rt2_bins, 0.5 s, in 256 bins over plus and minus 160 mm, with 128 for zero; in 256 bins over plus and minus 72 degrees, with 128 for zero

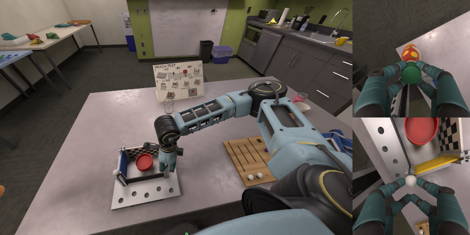R 353 -112 918, 0 0 -100, 81 -58 0, 18, tips 19 -18 130, 19 17 130, -19 4 129, -19 -6 129. L 491 471 1146, 0 0 -100, 74 -67 0, 16, tips 19 16 130, 19 -16 130, -19 -13 130, -19 12 130. Base. Camera 128 -33 1426, 64 -31 -71, -43 -90 0

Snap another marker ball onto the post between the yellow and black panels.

0 128 128 121 128 128 128 248 128 130 127 128 126 126 128 126 126 128 130 126 128 128 128 128 128 128 254 128 128 128 128 128 128 128 128 128 128 128 127 128 128 128
